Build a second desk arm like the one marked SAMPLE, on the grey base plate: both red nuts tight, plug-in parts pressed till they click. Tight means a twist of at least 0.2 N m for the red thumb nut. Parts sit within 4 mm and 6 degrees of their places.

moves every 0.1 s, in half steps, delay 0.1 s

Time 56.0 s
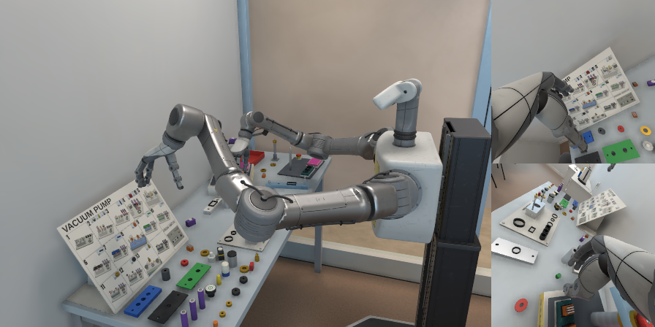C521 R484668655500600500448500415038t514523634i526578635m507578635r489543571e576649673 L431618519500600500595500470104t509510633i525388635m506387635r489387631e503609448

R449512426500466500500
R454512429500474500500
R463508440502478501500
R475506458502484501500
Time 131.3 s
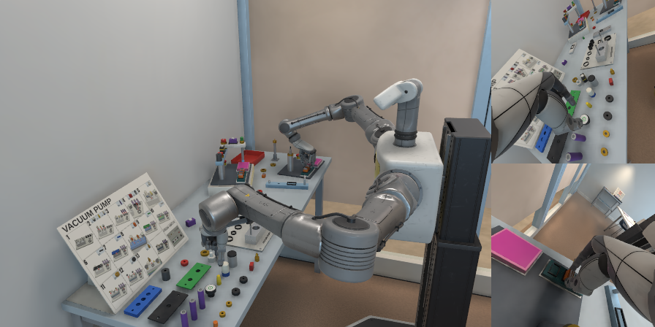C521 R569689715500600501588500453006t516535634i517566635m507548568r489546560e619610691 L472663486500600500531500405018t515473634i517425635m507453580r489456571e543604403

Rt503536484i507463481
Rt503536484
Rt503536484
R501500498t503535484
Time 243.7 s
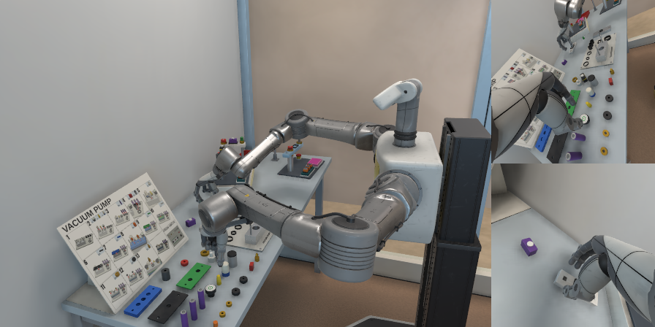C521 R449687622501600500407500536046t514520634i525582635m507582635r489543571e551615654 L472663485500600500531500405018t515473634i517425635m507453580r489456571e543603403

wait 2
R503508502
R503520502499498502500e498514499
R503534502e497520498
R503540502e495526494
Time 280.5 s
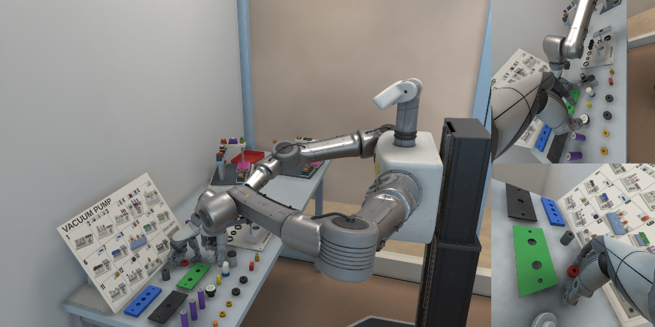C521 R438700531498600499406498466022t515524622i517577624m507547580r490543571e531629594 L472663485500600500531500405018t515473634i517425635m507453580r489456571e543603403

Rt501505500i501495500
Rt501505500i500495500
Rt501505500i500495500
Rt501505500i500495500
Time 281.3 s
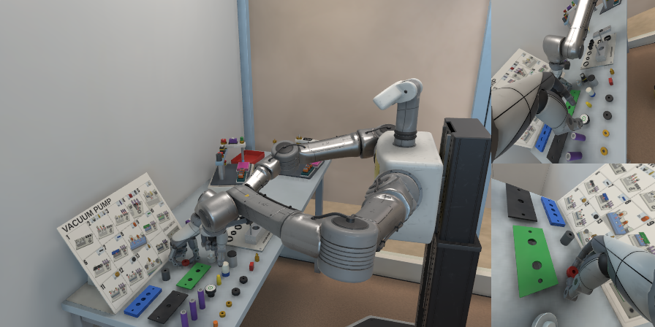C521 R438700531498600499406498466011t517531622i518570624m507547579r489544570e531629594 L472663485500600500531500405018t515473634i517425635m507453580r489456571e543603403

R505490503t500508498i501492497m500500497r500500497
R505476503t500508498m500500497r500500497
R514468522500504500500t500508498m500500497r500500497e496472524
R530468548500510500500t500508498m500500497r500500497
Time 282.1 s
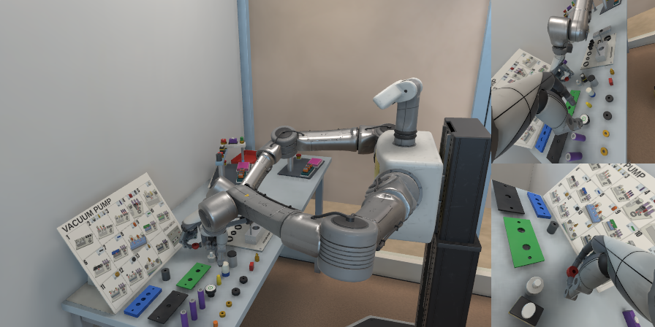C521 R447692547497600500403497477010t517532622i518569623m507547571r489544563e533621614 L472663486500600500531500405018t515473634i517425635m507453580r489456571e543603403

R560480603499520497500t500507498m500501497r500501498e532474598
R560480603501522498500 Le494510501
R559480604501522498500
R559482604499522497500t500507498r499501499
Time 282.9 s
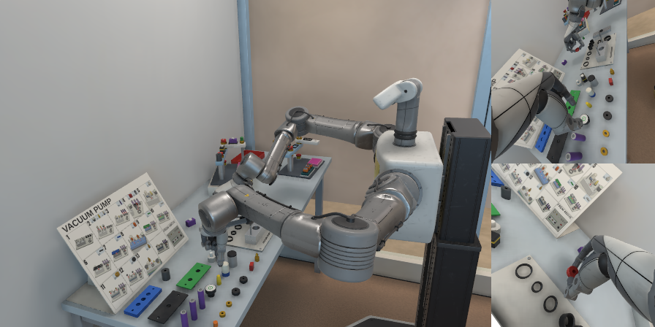C521 R471684589497600499400497507010t517532622i518569623m507548568r489546560e551612654 L472663485500600500531500405018t515473634i517425635m507453580r489456571e543603403

R559480604501522498500t500507498e565478565
R559482604499522497500t500507498
R559480604499522497500t500507498
R557480603501522498500t500507498
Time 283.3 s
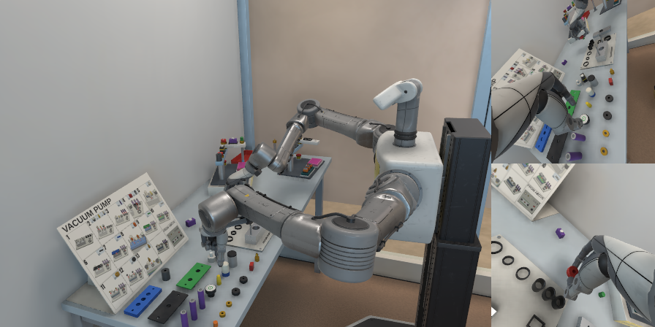C521 R483680610497600500403497523010t517532622i518569623m507548568r488546560e565608669 L472663485500600500531500405018t515473634i517425635m507453580r489456571e543603403

R557480603501522498500t500507498e575478547
R559480604501522498500t500507498e578472542
R560480603501522498500t500507498
R560480603501522498500t500507498
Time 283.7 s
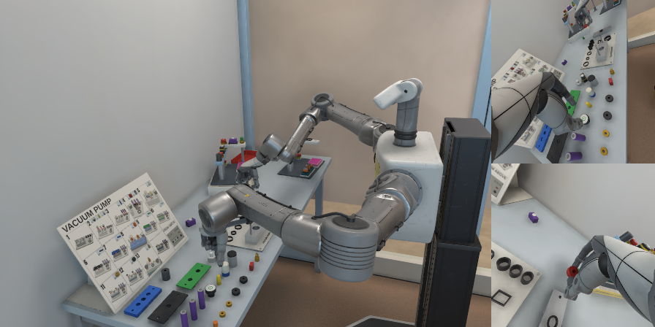C521 R494676632497600501407497538010t517532622i518569623m507548568r488546560e582603679 L472663485500600500531500405018t515473634i517425635m507453580r489456571e543603403

R558480602500522500500t500507498
R557480603500520500500t500507498
R558480602499520497500t500507498e586478521
R557480600501522498500t500507498e580476514
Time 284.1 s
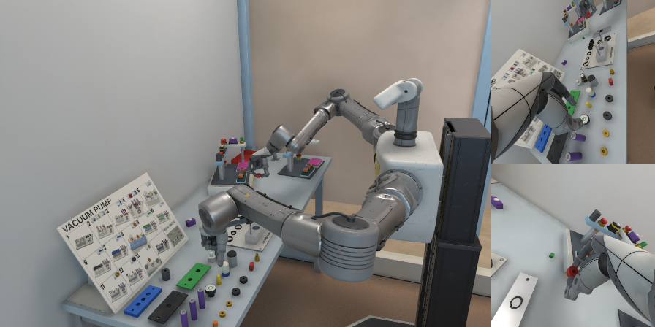C521 R506672653497600501414497551010t517532622i518569623m507548568r488546560e601601687 L472663486500600500531500405018t515473634i517425635m507453580r489456571e543603403

R557478600500522500500t500507498
R558480602501522498500t500507498
R558480602501522498500t500507498
R557480600500522500500t500507498
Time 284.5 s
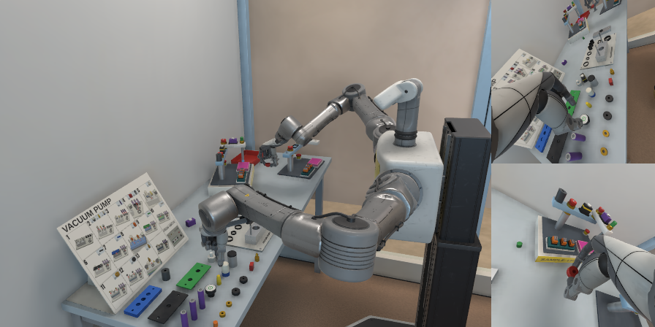C521 R518668674498600501423498564010t517532622i518569623m507548568r488546560e619597689 L472663486500600500531500405018t515473634i517425635m507453580r489456571e543604403

R557478600500522500500t500507498
R557478600501520498500t500507498
R557478600501520498500t500507498
R558480599502522501500t500507498
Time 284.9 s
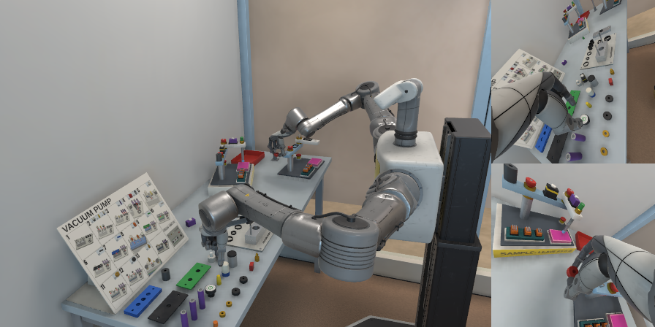C521 R530664695499600501434499575010t517532622i518569623m507548568r488546560e634595689 L472663486500600500531500405018t515473634i517425635m507453580r489456571e543604403

R558480599502522501500t500507498
R558480599501522498500t499507498
R557478600501522498500t499507498
R557478600502522501500t499507498
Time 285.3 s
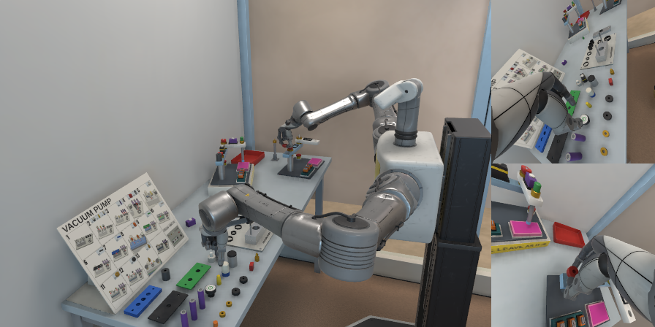C521 R542660716499600501446499584010t517532622i518569623m507548568r488546560e644594687 L472663486500600500531500405018t515473634i517425635m507453580r489456571e543604403

R558478599502520501500t499507498
R558480599501520498500t499507498
R556480598501522498500t499507498
R553480593503520499500t499507498
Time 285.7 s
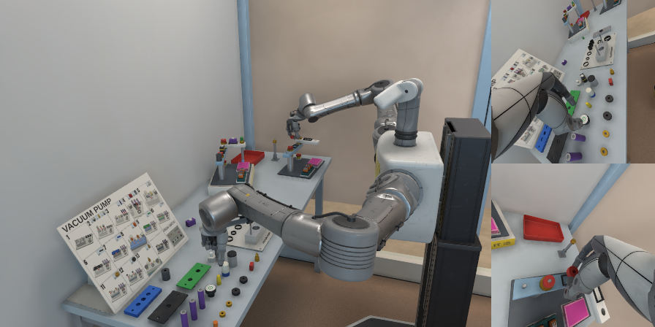C521 R554656737499600501460499591010t517532622i518569623m507548568r488546560e650593686 L472663486500600500531500405018t515473634i517425635m507453580r489456571e543604403

R546484581503518499500t499507498
R539492563502514501500t499507498
R526502540502510501500t499507498
R513510516t499507498
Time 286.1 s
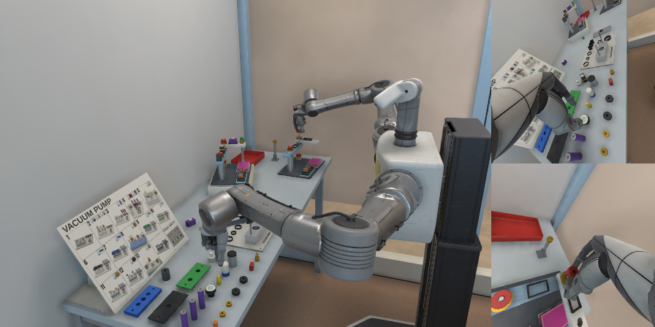C521 R563654753499600501471499596010t517532622i518569623m507548568r488546560e650593685 L472663486500600500531500405018t515473634i517425635m507453580r489456571e543604403

R503510502t499507498
R501506498t499507498
R501502498t499507498
Rt499507498
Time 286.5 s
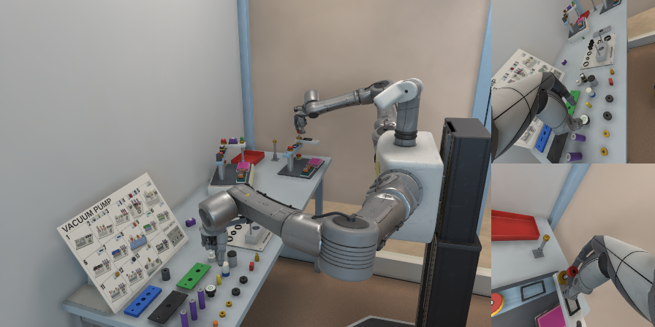C521 R564656754499600502472498596010t517532622i518569623m507548568r488546560e650594686 L472663486500600500531500405018t515473634i517425635m507453580r489456571e543604403

Rt499507498
Rt499507498
Rt499507498
Rt499507498
Rt499507498
R499498494t499507498
Rt499507498
Rt499507498
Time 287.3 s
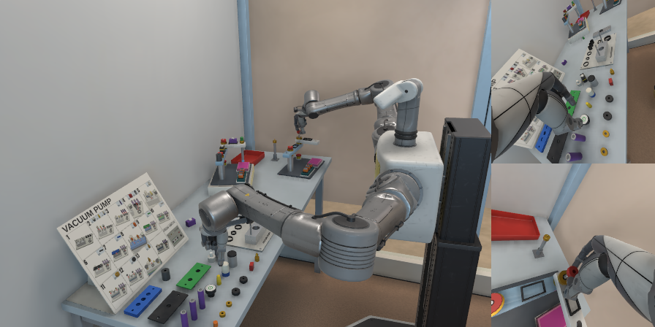C521 R563656754499600502472498596010t517532622i518569623m507548568r488546560e650594686 L472663486500600500531500405018t515473634i517425635m507453580r489456571e543604403

Rt499507498
Rt499507498
Rt499507498
R501500498501500498500t499507498
R501506498502500497500t499507498
R502510497t499507498
R502512497t499507498
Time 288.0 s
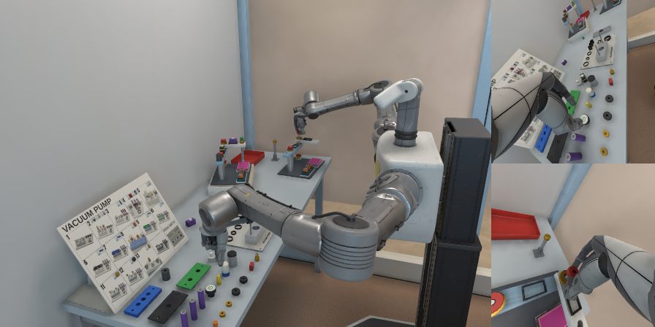C521 R563657754500600502472498596010t517532622i518569623m507548568r488546560e649594686 L472663486500600500531500405018t515473634i517425635m507453580r489456571e543604403

R501512498t499507498
R501514498t499507499
Rt499507499
R503510499500500500500t499507499
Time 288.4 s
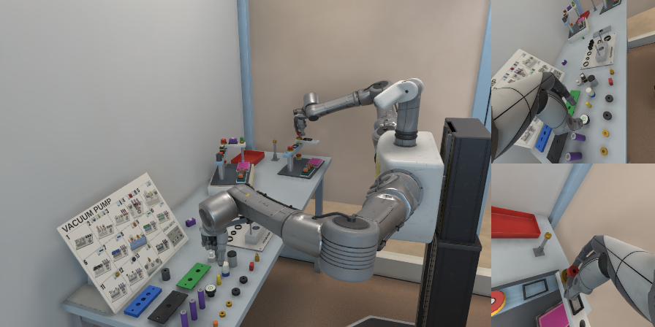C521 R563659754500600503472497596010t517532621i518569622m507548568r488546560e649594686 L472663485500600500531500405018t515473634i517425635m507453580r489456571e543604403

Rt499507499
Rt499507499
R503510499500504500500t499508498
R501510498499540502500t499508498
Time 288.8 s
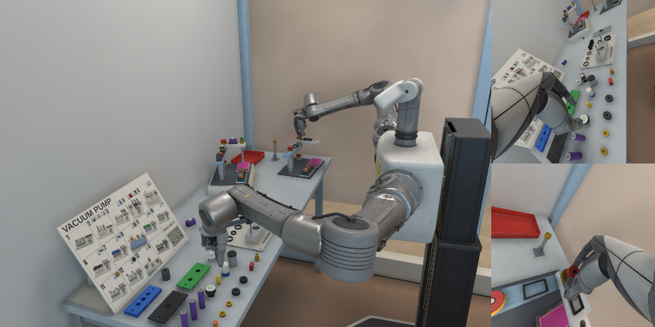C521 R563659754500600503472497596010t517532622i518569622m507548568r488546560e649594686 L472663485500600500531500405018t515473634i517425635m507453580r489456571e543604403

R501510498499582502500t499508498
R501510498499606502500t499508499i501493499
R501510498499612502500t499508499
R502508497497612501500t499508498e384522512
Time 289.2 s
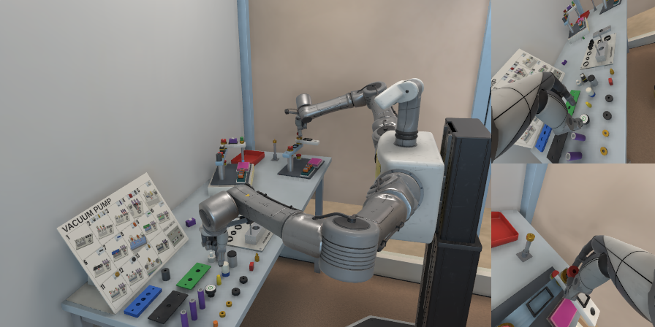C521 R563659754499600503519497598010t517532622i518569622m507548568r488546560e640596688 L472663485500600500531500405018t515473634i517425635m507453580r489456571e543604403

R502506497497612501500t499508498e377520505
R499502497500612500500t499508498
R501498496500608500500t499507498
R500496493498572499500t499507498
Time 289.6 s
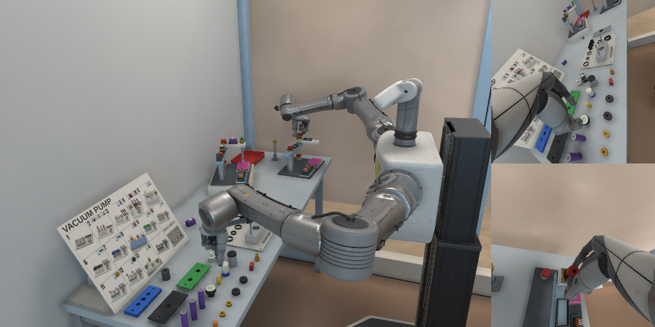C521 R563661754499600502584500554010t517532622i518569624m507548568r488546560e618601690 L472663486500600499531500405018t515473634i517425635m507453580r489456571e543604403

R502498494499530497500t499507498
Rt499507498
Rt499507498
Rt499507498
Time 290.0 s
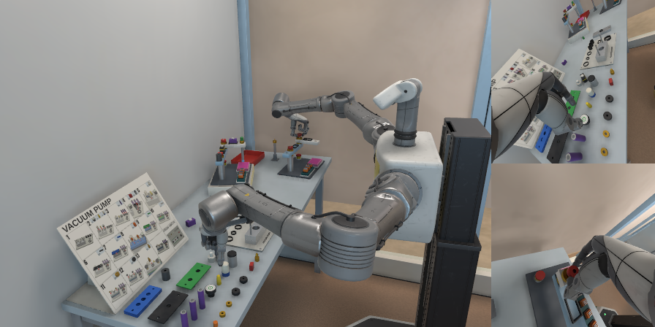C521 R563661753500600502597499525010t517532622i518569624m507548568r488546560e607604689 L472663486500600500531500405018t515473634i517425635m507453580r489456571e543603403

Rt499507498 Lt499503501i500495502m500500504
Rt499507498 Lt498514502i500484503m499497521
Rt499507498 Lt496526501i503476502m497475545
Rt499507498 Lt495530498i507472498m496446548
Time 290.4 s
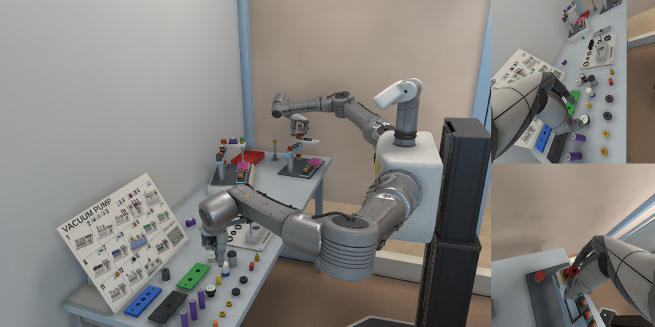C521 R563661753500600502597499525010t517532622i518569624m507548568r488546560e607604689 L472663486500600500531500405026t514478636i517418638m507453587r489456571e543603403

Rt499507498 Lt497523496i508478496m501440531
Rt499507498 Lt498513497m503465509
Rt499507498 Li503495499m503482501
Rt499507498 Lm501493500
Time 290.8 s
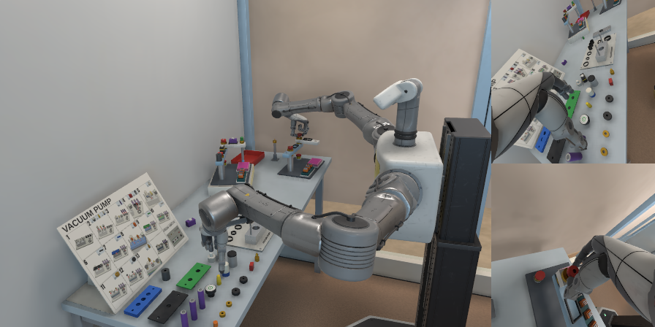C521 R563661753500600502597499525010t517532622i518569624m507548568r488546560e607604689 L472663486500600500531500405101t509508633i525389635m506394636r489456571e543603403

Rt499507498
Rt499506499i501494498 Lt501496501i500504501m500501500
Rt500502499i501498499 Lt501492501i500507501m500505500
Rt500499500i500501500 Lt502490501i500509501m500509500
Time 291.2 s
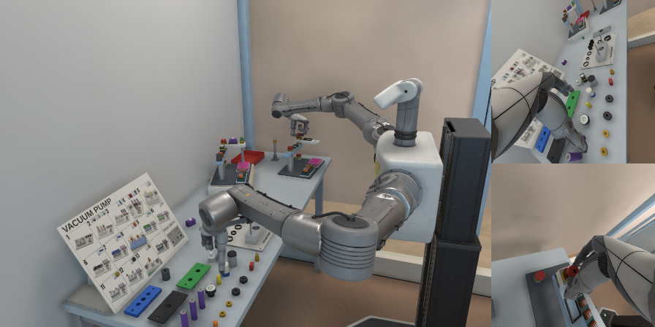C521 R563661753500600502597499525010t517532622i518569624m507548568r488546560e607604689 L472663486500600500531500405104t509510633i526388635m507388636r489456571e543603403

Lt502490500i500509500m500510500
Rt500499500 Lt502490500i500510500m500511500
Rt500499500i500501500 Lt502490500i500509500m500511500
Rt500498500i500502500 Lt502490500i500509499m500511499
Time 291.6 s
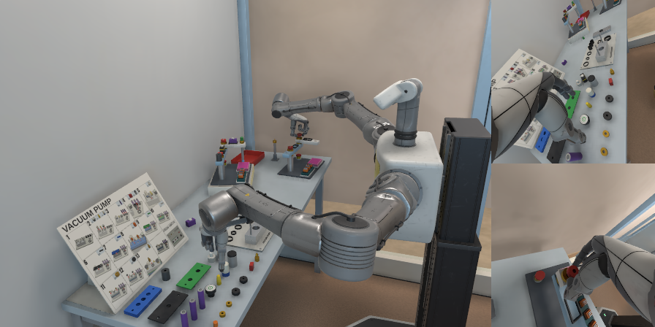C521 R563661753500600502597499525013t516531622i518571624m507548568r488546560e607604689 L472663486500600500531500405080t511496634i526401636m507400636r489456571e543603403

Rt500498500 Lt502489500i500510499m500511499
Rm500499503r500499503 Lt501491500i500510500m500506500
Rm500499507r501498506 Lt500497500i500504500m500505500
Rm500498508r501498508 Lt500498500i500503500m500504500
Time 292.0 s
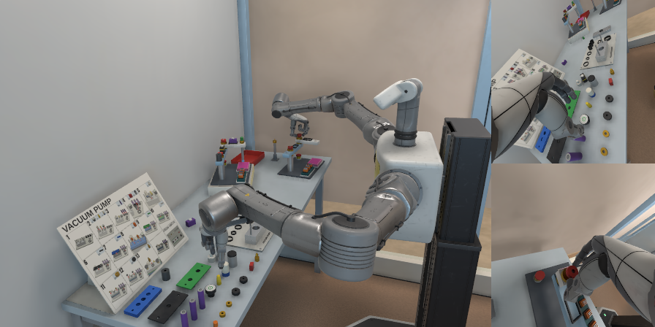C521 R563660753500600502597499525015t516529622i518573624m507548568r488546560e607604689 L472663486500600500531500405057t513485634i526412635m507412635r489456571e543603403

Rm500499507r500498507 Lt500495499i500503499r500500499
Rm500500505r500499505 Lt500501500i500501500m500501500r500501500
Rr500500503 Lt500499500i500501500m500501500
R500498500m500501502 Lt500501500i500499500r500500501
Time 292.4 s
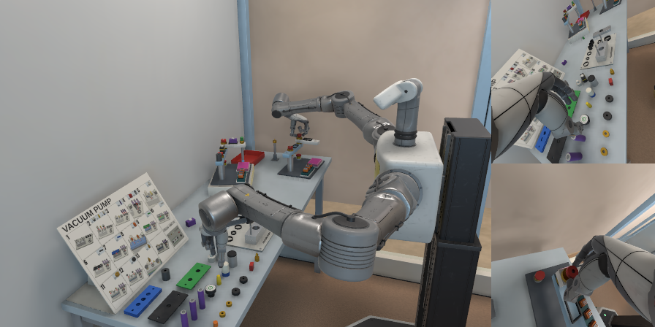C521 R563660753500600502597499525015t516529622i518573624m507546578r489543569e607604689 L472663486500600500531500405047t514480634i526417635m507416635r489456571e543603403

R486496510500494500500r500500501 L500502510
R474494516500488500500 L500508524500502500500
R485496490500484500500 L496520551500504500500
R508498457502484501500i500498499 L493528573500504500500
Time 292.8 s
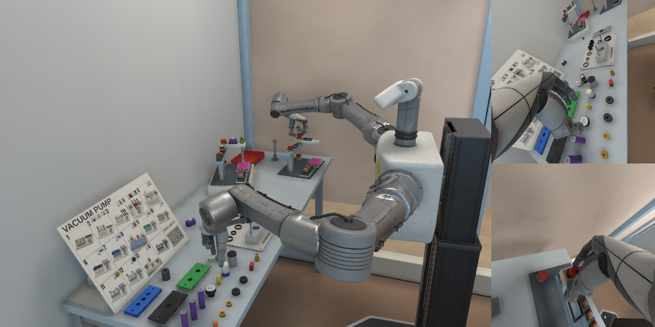C521 R561660755501600502596499529017t516529622i518575625m507547580r489543571e603605688 L472664488500600500531500405048t513481634i526417635m506417635r489457572e541605404

R532496461502484501500i500495498 L495532591500506500500
R542496492499484502500i500494498 L495536601502506501500
R520498531497484501500i500498499 L492540606502506501500
R489500551498484499500 L491540608502506501500e429552567
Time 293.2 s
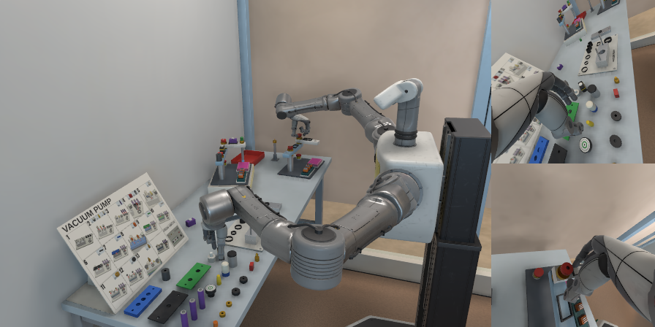C521 R564660750500600503592499538016t516529622i518574623m507547580r489543571e616602690 L471669503501600499528499404048t513481634i526416635m506417635r489457572e529615412

R466500532500484500500i500501500 L491540604502506501500
R462498498502486501500i500501501 L493536598501506503500
R489496460502486501500t500501500e520484499 L497528581501506503500
R524494444502484501500 L498520562
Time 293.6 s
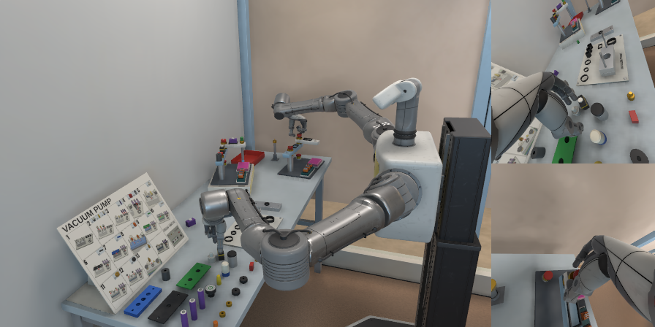C521 R560661756500600502587499550016t516528622i518573623m507547580r489543571e611603689 L468679528501600499523499403048t513481634i526416635m507417635r489457572e515625426

R545496463500484500500 L500512542502502501500
R542494500499484502500i500495498 L500508522
R509498536497484501500i500498499 L498506510
R474500548500484500500
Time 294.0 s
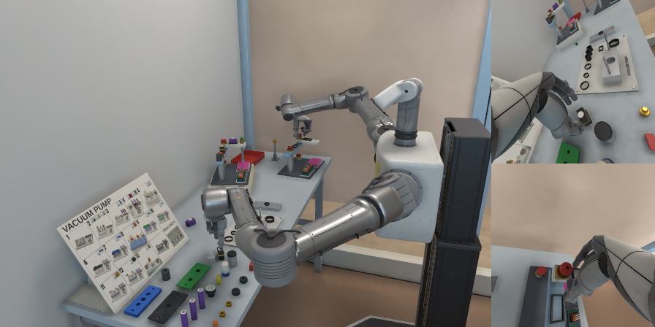C521 R566660751499600503580499560016t516528622i518574624m507547580r489543571e624599690 L468682538501600499521499402048t513481634i526416635m507417635r489457572e510630434

R457500524500486500500 L499500502
R465498488502486501500
R498496457502484501500
R535494449502484501500
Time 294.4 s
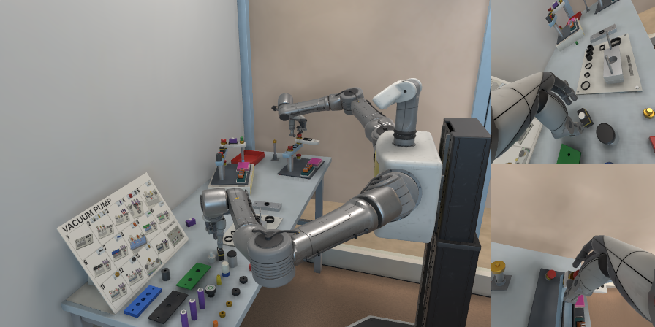C521 R559661756499600501573500568016t516528622i518573623m507547580r489543571e618601690 L468683539501600499521499402048t513481634i526416635m507417635r489457572e509630435

R552496475500484500500
R539496510500486500500
R501498537498486499500
R463500543498484499500
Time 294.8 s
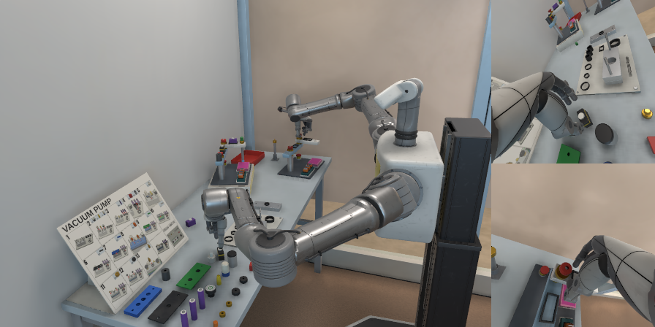C521 R567660752499600503565499576016t516528622i518573623m507547580r489543571e630598690 L468682539500600500521500402048t513481634i526416635m507417635r489457572e510630435

R452500513500484500500
R466498479502486501500
R508494457502484501500
R546494459502484501500
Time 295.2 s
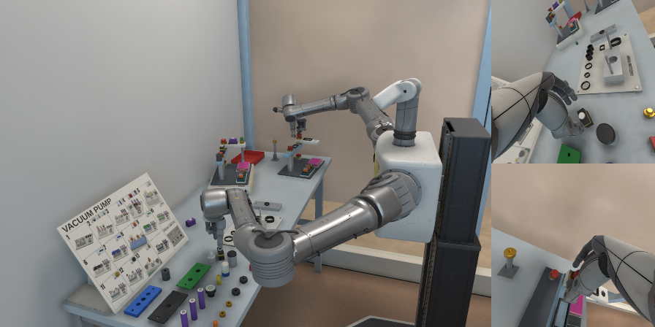C521 R559661755499600501556499583016t516528622i518573623m507547580r489543571e625600690 L468683539501600500521499402048t513481634i526416635m507417635r489457572e509630435

R555498487499486502500
R535496517499486502500i500494499
R492498536500484500500i500498500
R456500532500484500500i500500501e453504504
